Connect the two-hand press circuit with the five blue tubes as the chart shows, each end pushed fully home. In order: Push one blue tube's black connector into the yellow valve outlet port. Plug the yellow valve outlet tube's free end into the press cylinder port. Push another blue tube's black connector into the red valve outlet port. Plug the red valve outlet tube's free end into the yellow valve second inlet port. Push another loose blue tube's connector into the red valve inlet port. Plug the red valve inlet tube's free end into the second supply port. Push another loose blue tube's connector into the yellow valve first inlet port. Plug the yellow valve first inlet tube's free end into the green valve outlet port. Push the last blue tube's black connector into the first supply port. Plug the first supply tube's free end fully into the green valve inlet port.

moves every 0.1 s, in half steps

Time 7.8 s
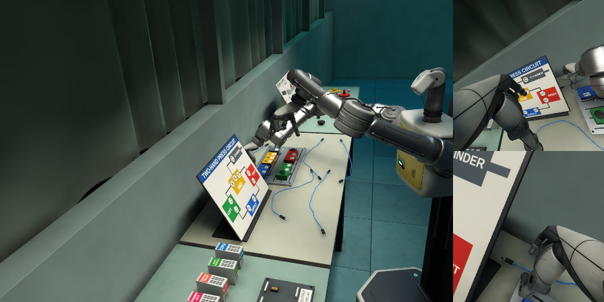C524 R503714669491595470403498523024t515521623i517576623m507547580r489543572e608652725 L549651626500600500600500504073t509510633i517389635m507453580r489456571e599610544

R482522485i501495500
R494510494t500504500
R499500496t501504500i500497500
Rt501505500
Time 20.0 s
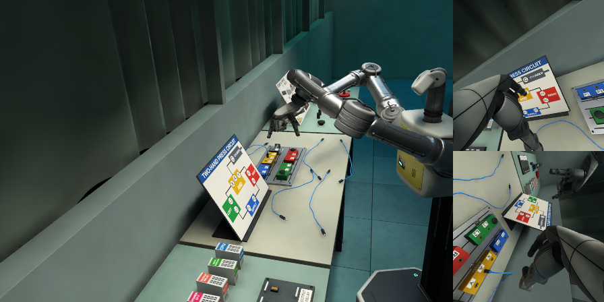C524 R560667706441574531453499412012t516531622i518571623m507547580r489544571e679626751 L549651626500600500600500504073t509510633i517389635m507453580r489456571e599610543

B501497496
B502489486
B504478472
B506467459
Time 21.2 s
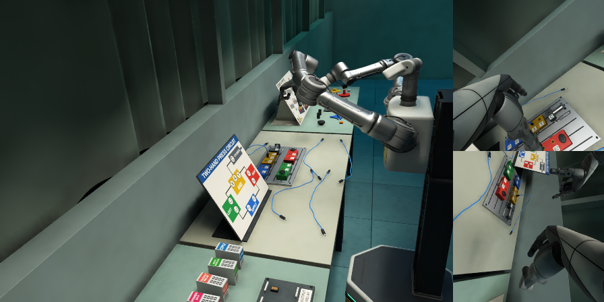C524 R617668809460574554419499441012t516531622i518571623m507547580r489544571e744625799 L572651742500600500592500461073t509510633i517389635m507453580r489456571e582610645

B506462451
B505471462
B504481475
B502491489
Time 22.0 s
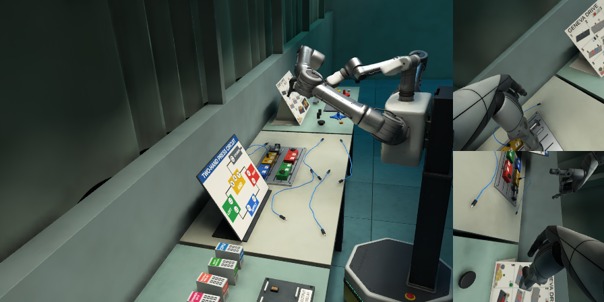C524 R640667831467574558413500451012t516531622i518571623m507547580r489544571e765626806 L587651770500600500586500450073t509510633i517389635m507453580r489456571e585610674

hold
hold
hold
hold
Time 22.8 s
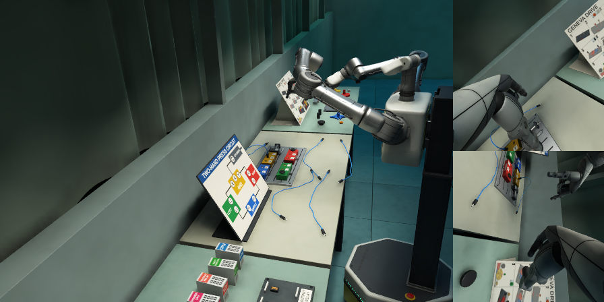C524 R640668832467574558413499451012t516531622i518571623m507547580r489544571e765626806 L584655771501600502585500448068t509507634i516392636m507453580r489456571e582614672

L423570504513508494500t502490500i500509500
L418582504511508493500t502491499i500509499
L420586505510506495500t502491497i500509497
L422588506510506495500t502491494i500510494
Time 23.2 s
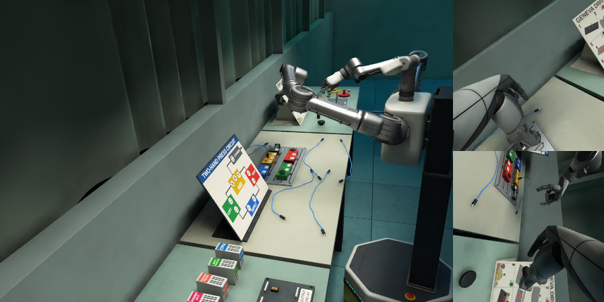C524 R640668832467574558413500451012t516531622i518571623m507547580r489544571e765625806 L567672773507599510582500443048t512493633i516405635m507453580r489456571e574628667

L424588506510506495500t501495496i500505495
L422590506510506495500t501496495i500504495
L422592506510506495500t500493499i500506499m500500499
L424594506510506495500t500499499i499501499m499500500
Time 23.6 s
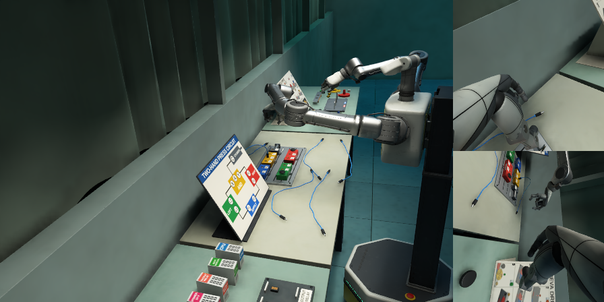C524 R640668832467574558413499451012t516531622i518571623m507547580r489544571e765625806 L550692776512598515579500439035t513485627i517414628m507453580r489456571e569644664

L427592505512506496500t500497500i500503499m500500499
L433588505512506496500t500491499i501509498m500500497r500500497
L440582503510506495500t499500500i501500500m500500501r501500500
L455564502510504495500t500504499i500495500m500500502r500500501
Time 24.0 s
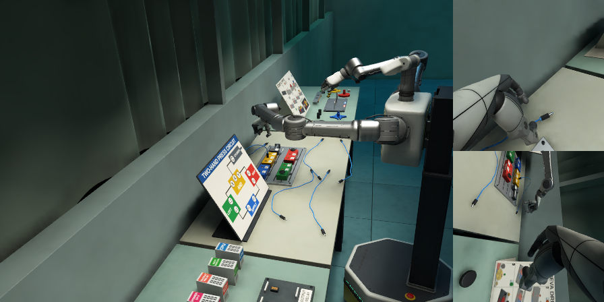C524 R640668832467574558413500451012t516531622i518571623m507547580r489544571e765625806 L535711777517596521576501435027t514479627i517420627m506453578r489456570e569661666

L473542499508502496500m500500502
L488518498504502499500
hold
hold
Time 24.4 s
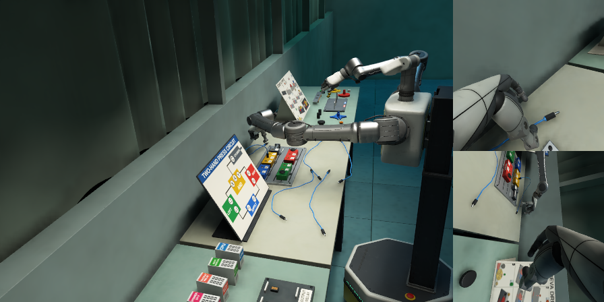C524 R640668832467574558413499451012t516531622i518571623m507547580r489544571e765625806 L531717778520595524575501434035t513485626i517413627m506453580r489456571e570667667

hold
hold
hold
L501496496
L504494495
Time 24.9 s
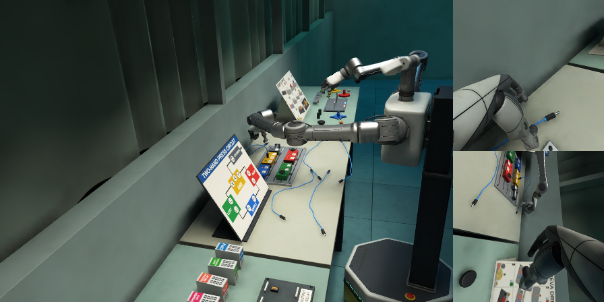C524 R640668832467574558413499451012t516531622i518571623m507547580r489544571e765625806 L531717778519595524575502434035t513485626i517413627m506453580r489456571e570667666

hold
hold
hold
L508500496t501496496i500503496
L514500496t501493496i500507496
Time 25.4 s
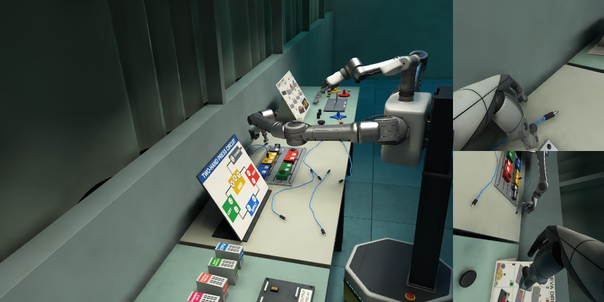C524 R640668832467574558413499451012t516531622i518571623m507547580r489544571e765625806 L532717778519595524575502434031t514482624i517416625m506453580r489456571e569667666

L518500496t502491497i501509497
L516498497t501492499i501510499
L509498497i500505500
Li500505500
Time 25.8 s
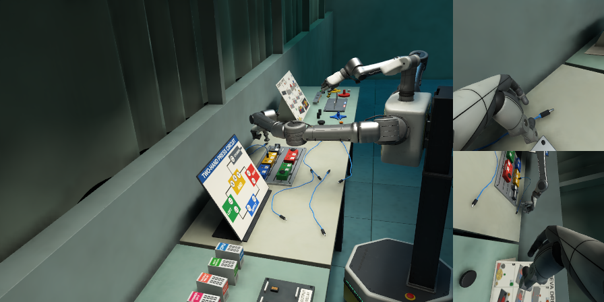C524 R640668832467574558413499451012t516531622i518571623m507547580r489544571e765625806 L535717778519595524575502434018t516474622i517426623m507453580r489456571e569666665

Lt500496500i500504500
L501498496500498500500t501496500
Lt500495499i501505499m500500499r500500499
Lt500499500i500501500m500499500r500501500
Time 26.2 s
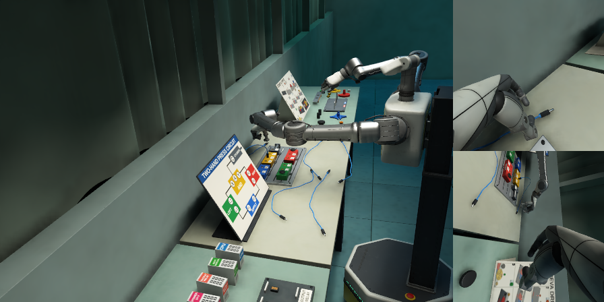C524 R640668832467574558413499451012t516531622i518571623m507547580r489544571e765625806 L535717778519595525576502435011t517469622i518430623m507453580r489456571e569666665

L503500499m500500501
L509508505m500500501r500500501
L516518514
L520528522
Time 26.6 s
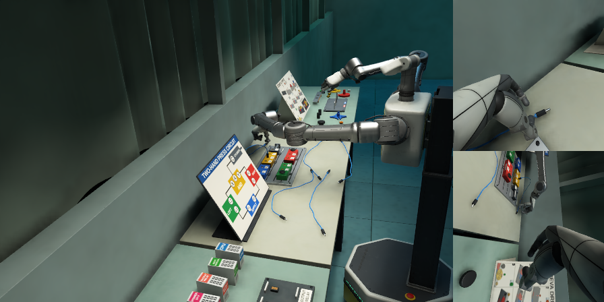C524 R640668832467574558413500451012t516531622i518571623m507547580r489544571e765625806 L536720779519595524576502435012t516469622i518429624m507453580r489457572e569667666

L522534522
L515530513
L508522503
L503514497
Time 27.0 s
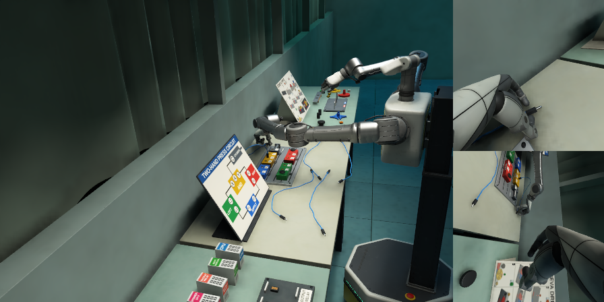C524 R640668832467574558413499451012t516531622i518571623m507547580r489544571e765625806 L539727783519595524576502435012t516469622i518429624m507453580r489457572e572670670

L501508496
hold
hold
Lt500499500i500502500
Lt501496500i501505500
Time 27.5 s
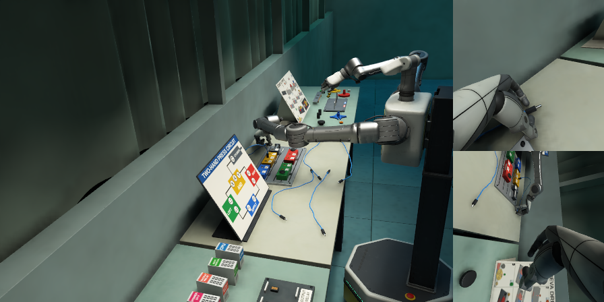C524 R640668832467574558413499451012t516531622i518571623m507547580r489544571e765625806 L539727783519595524576502435011t516469622i518430624m507453580r489457572e572671670

L501502498
Lt501496500i501505500
Lt501496501i500504501
Li500504501
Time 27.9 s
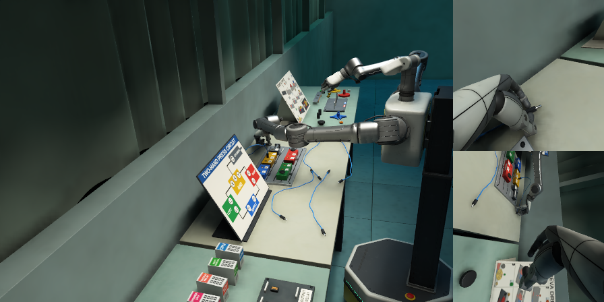C524 R640668832467574558413499451012t516531622i518571623m507547580r489544571e765625806 L539728783519595525576502435002t517464622i519436624m507453580r489457572e572671670

Lt501496500i500505500
Lt500498500i500505500
Lt501495498i501505497m500500499r500500499
Lm500500498r500500498
Lt501494498i501505498m500500497r500500497
Lt500494499
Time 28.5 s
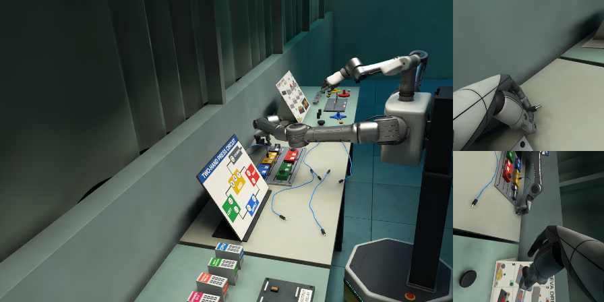C524 R640668832467574558413499451012t516531622i518571623m507547580r489544571e765625806 L539728783519595525576502435000t518462622i519439623m507453578r489456570e572671670

Lt500494499m500500498
hold
hold
L501496496
L501492496
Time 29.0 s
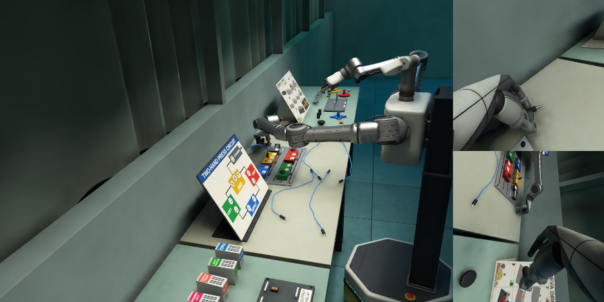C524 R640668832467574558413499451012t516531622i518571623m507547580r489544571e765625806 L539727783519595524576502435000t518461622i519439624m507453576r489456569e572671670

L501478496r500499499
L504462495497500503500m500500499
L506434487490502509500t500494498i500506497m500500498r500499498
L508412482482506517500i501506497m500500497r500500497
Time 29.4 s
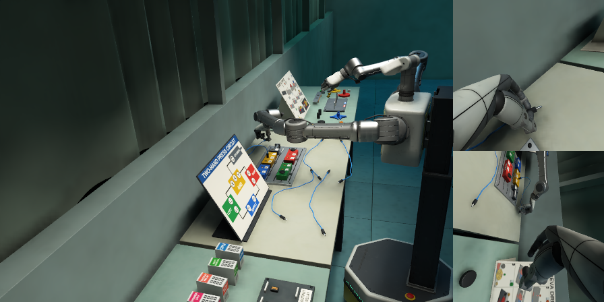C524 R640668832467574558413499451012t516531622i518571623m507547580r489544571e765625806 L539717781514597519575502434000t518461622i519440623m507453575r489455567e571665669

L511402474470508526500t500493498i501507497r500500497
L513406467461508533500t500492497m500499498
L513414460460510537500t501491496i502508496
L515428455459512539500t501490496i502509496
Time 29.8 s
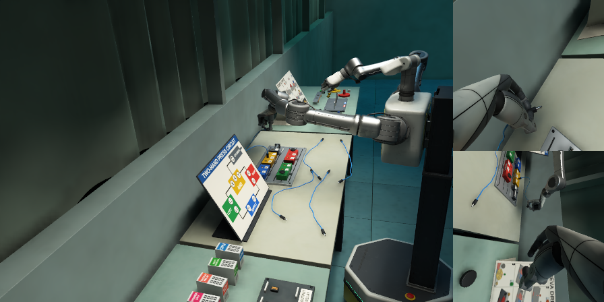C524 R640668832467574558413499451012t516531622i518571623m507547580r489544571e765625806 L541698773489599493569502428000t518460622i520440623m507452572r489455564e572644671

L515444448459510541500t501489496i502510495
L516458446459510541500t501488496
L518474445461510542500t501487495i501511494
L518488445462510544500t501487495i501512494e518462510
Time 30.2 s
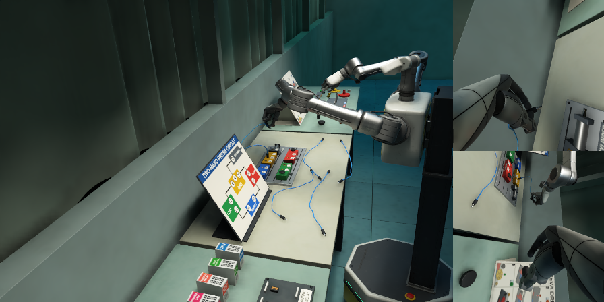C524 R640668832467574558413499451012t516531622i518571623m507547580r489544571e765625806 L543691761458585468563502422000t518460623i519440623m507452572r489455564e576629672

L517502444462510544500t501486494
L516514446462510544500t502485494i503513493m500500499r500499499
L515528448464512545500t502484493
L516540453468510546500t501484493i502515492
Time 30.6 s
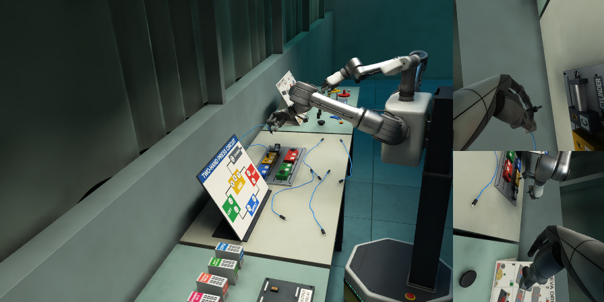C524 R640668832467574558413499451012t516531622i518571623m507547580r489544571e765626806 L545694749430555454556501417000t518459622i523440624m507452571r489454563e579624675

L513552456471508541500t501484493i500516491m500500499r500500499
L510558463476508534500t502483492
L506548475484504522500t502482491i497515490m500500499r500500499
L506534483492502510500t503481491i500517490m500500499
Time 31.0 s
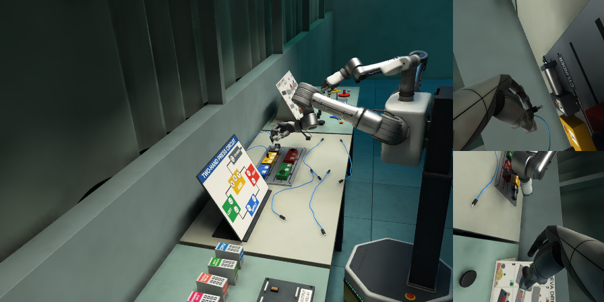C524 R640668832467574558413500451012t516531622i518571623m507547580r489544571e765626806 L546704743419532451552500414000t518460623i521441624m507452570r489455562e583628682

L504518489t503480490i501517489r500499499
Lt503483492i502515491m500499498r500499498
Lt502489495i501509495m500499498
L503498499
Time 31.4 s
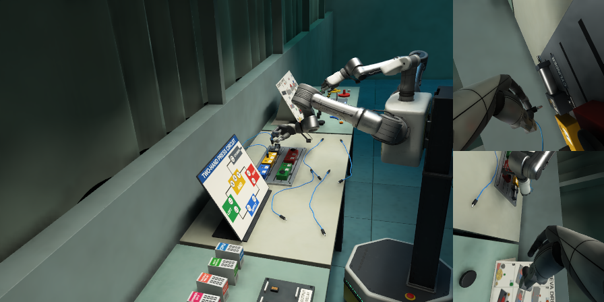C524 R640667832467574558413499451012t516531622i518571623m507547580r489544571e765626806 L546705742418531451551500414000t518460623i520440624m507451568r489454561e583629683

hold
hold
hold
hold
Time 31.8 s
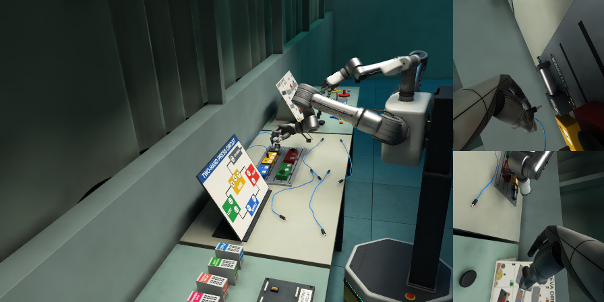C524 R640668832467574558413499451012t516531622i518571623m507547580r489544571e765626806 L547705742418531451551500414000t518460623i519440624m507451568r489454560e583629683

hold
hold
hold
hold
hold
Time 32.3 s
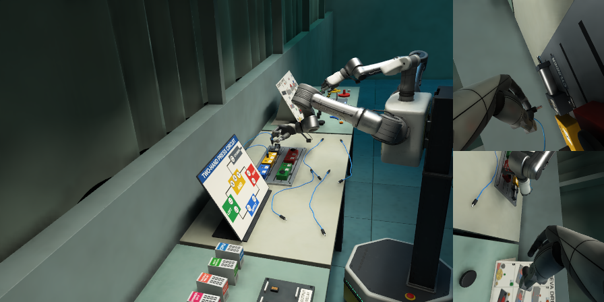C524 R640668832467574558413499451012t516531622i518571623m507547580r489544571e765626806 L547705742418531451551500414000t518460623i519440624m507451568r489454560e583629683

L501506498
L501512498
L503514499
L503514499501500498500e495520503
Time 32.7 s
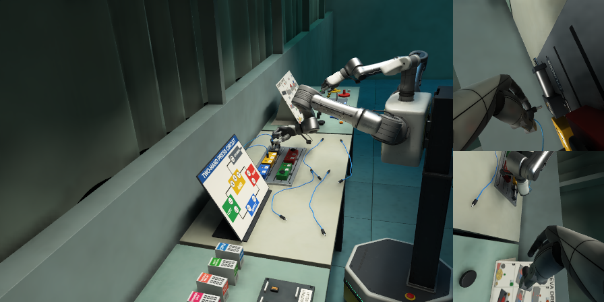C524 R640668832467574558413499451012t516531622i518571623m507547580r489544571e765626806 L547708742418531451551500414000t518460623i519440624m507451568r489454560e583631684

L501514496
L499512496
L501510498t502489495i502508496
L501510498
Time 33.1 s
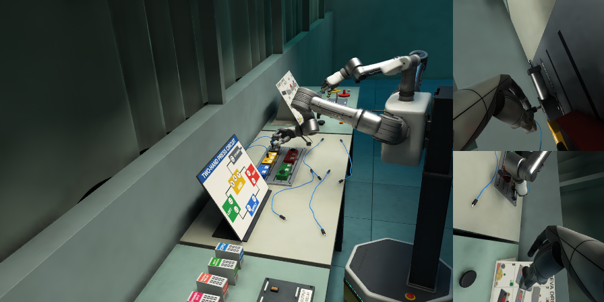C524 R640668832467574558413500451012t516531622i518571623m507547580r489544571e765625806 L547711742419532451551499414000t518460623i520440624m507451568r489454560e582634684

L501510496
L503508497t502488495i501510495
L503506497t502486494i501512494
Lt502484492i502514492
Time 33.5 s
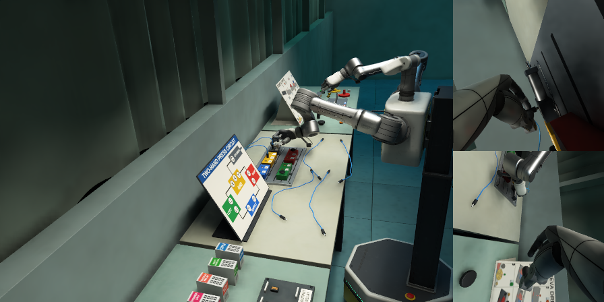C524 R640668832467574558413499451012t516531622i518571623m507547580r489544571e765625806 L547713742419532451551500414000t518460622i519440624m507451568r489454560e582635685

Lt502482491i503516491
Lt503480490i504518489
Lt503478489i504520488
Lt503478489
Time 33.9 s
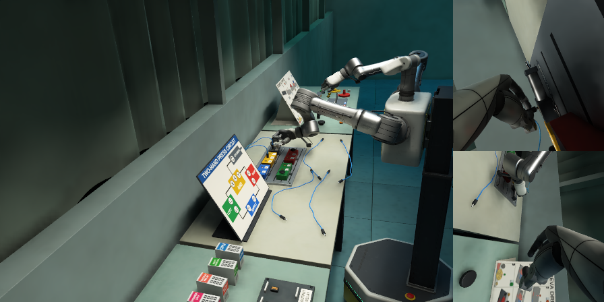C524 R640668832467574558413499451012t516531622i518571623m507547580r489544571e765625806 L547713742419532451551500414000t518460622i519440624m507451568r489454560e582635685

L501502498t503478489
L501506498t503478489
L503510497t503478489
L503516497t503478489
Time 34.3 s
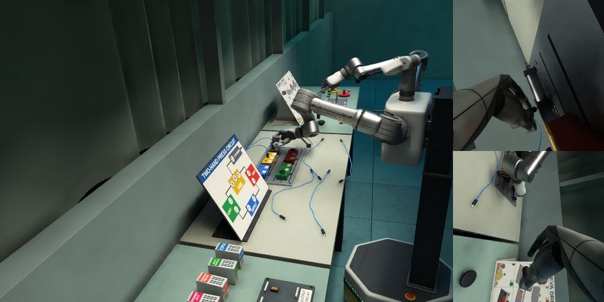C524 R640667832467574558413499451012t516531622i518571623m507547580r489544571e765625806 L547714742419531451551500414000t518460622i519440624m507451568r489454560e582636685

L501520498t503478489
L503518499t503478489
L503516497t502478489i504520487
Lt502478490i504521487
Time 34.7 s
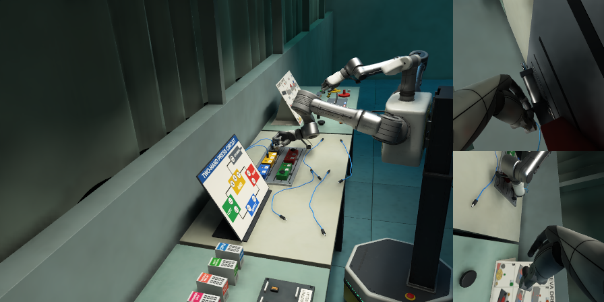C524 R640667832467574558413499451012t516531622i518571623m507547580r489544571e765625806 L547715742419531451551500414000t518460623i519440624m507451568r489454560e582637686

Lt502478490
Lt502478489
Lt502480490i504519488
L503508499t501491496i502509495
L503504499t500501500i501500500
L503498499i500499500
L503490497t500501500
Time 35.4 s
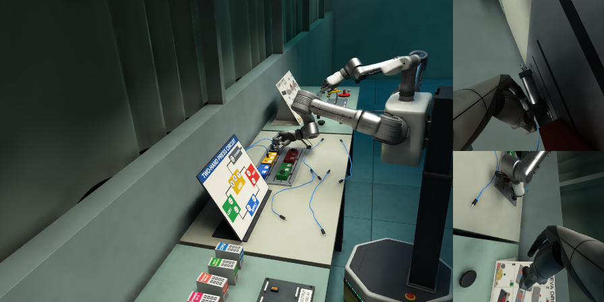C524 R640668832467574558413500451012t516531622i518571623m507547580r489544571e765626806 L547716743419532451551499414000t518461623i520440624m507451568r489454560e582637686

L503486497i499499500
L503488497t500502500i500498500
L508488501t499505500i499494500m500501502r500501502
L513486506t500499500i500499500m500501505r500502505
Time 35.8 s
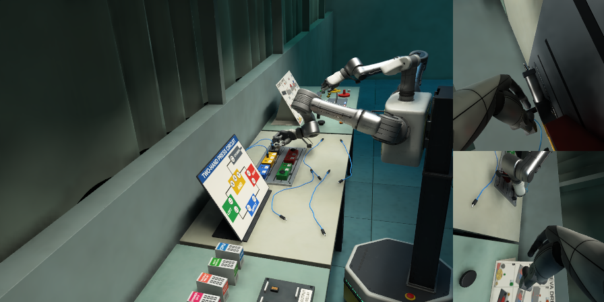C524 R640667832467574558413499451012t516531622i518571623m507547580r489544571e765625806 L548714743419532451551499414003t517463623i519436624m507452568r489454561e583635686

L521480511t500501500i500498500m500502507r500501506
L533472515t499504500i499496500m500501508r500501506
L546458520503500499500t499507499i499494499r500501505
L555446518504500495500t499505499r500501504e518472510
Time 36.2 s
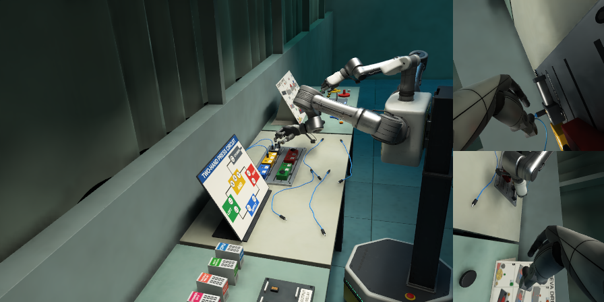C524 R640668832467574558413500451012t516531622i518571623m507547580r489544571e765625806 L553709746419532451551499414007t517466623i518433624m507453577r489456568e586631688

L568434506510500484500i500498500m500500502e506460489
L578426488516500472500e493448464
L585422474521500463500e484444446
L588420464525498458500e478450434
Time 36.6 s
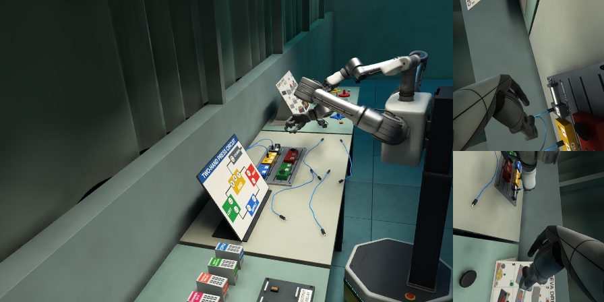C524 R640668832467574558413499451012t516531622i518571623m507547580r489544571e765626806 L569695747425548456550499414012t516469622i518429624m507453579r489456571e585620681

L575430466523498461500
L558448473518498470500
L535470484511498480500
L513488494
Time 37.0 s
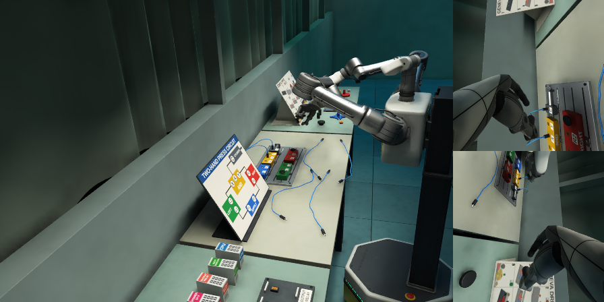C524 R640667832467574558413499451012t516531622i518571623m507547580r489544571e765626806 L585683741440572465550501414012t516470622i518429624m507453579r489456571e581613670

Lm500499501
hold
hold
hold
hold
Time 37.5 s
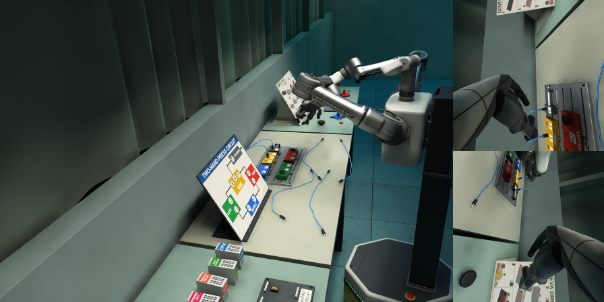C524 R640667832467574558413499451012t516531622i518571623m507547580r489544571e765626806 L585682741442573465551500414012t516470622i518429624m507453580r489456571e581613670

L499500496
hold
hold
hold
B495501500
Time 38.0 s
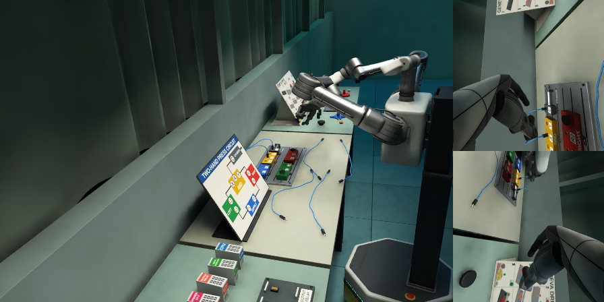C524 R640668832467574558413499451012t516531622i518571623m507547580r489544571e765626806 L585683741442573465551500414012t516470622i518429624m507453580r489456571e581613669

B484502499
B470504499
B457506499
B448508499
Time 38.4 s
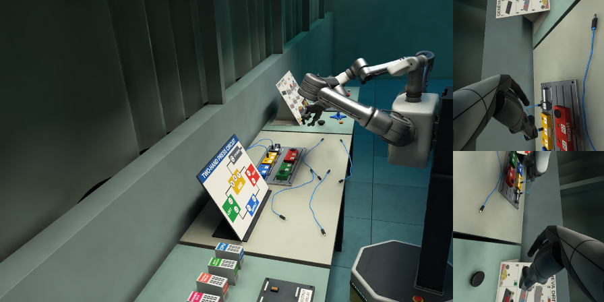C524 R650668825467575558412500452012t516531622i518571623m507547580r489544571e776625798 L595683734442573465551500414012t516470622i518429624m507453580r489456571e591613662

B443509498
B443509498
B446508499
B454507499
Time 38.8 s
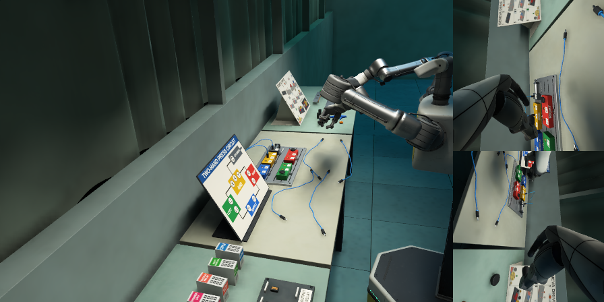C524 R671667809467574559412499452012t516531622i518571623m507547580r489544571e795626782 L615682718441573466550500414012t516470622i518429624m507453580r489456571e610613647

B465505499
B478503499
hold
hold
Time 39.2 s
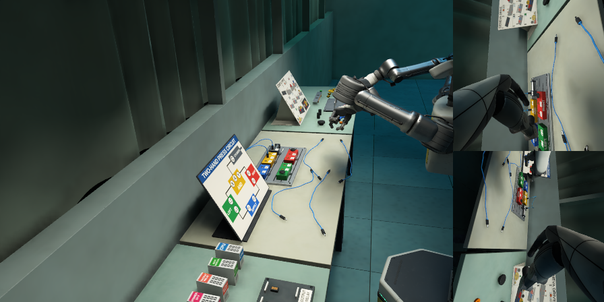C524 R680667802467574559412499452012t516531622i518571623m507547580r489544571e803626776 L624682711441573466550500414012t516470622i518429624m507453580r489456571e619614641

R493502496 L495500496501500498500 B500500500
R487500475493502496500 L492490474504496493500
R477498448485506493500 L487478445509490486500
R455508421480508491500 L471476416513488481500
